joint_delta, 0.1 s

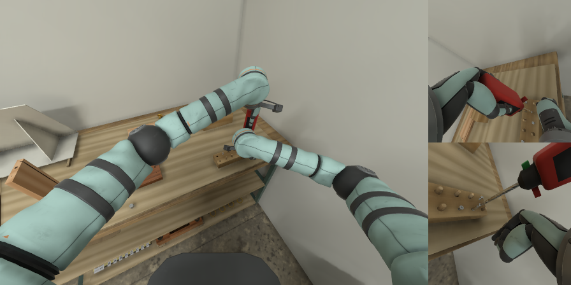R joints 57 36 -58 100 80 -142 144, 504 -176 82, -8 -18 -98, 83 -55 3, 0, tips 18 37 67, 15 41 105, 5 37 62. L joints 86 3 -47 60 68 -95 73, 565 -148 236, -1 -2 -100, -94 34 0, 35, tips 10 -16 104, 17 -63 105, 3 -65 105. Torso joints 296. Base. Head 0 42. Camera 117 -2 585, 69 0 -72, 0 -100 0

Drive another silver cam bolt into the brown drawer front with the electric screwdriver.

Rt500501500i500500500m500500500 L499499499500499501500485t508456478i500531488m500517495 B500500500
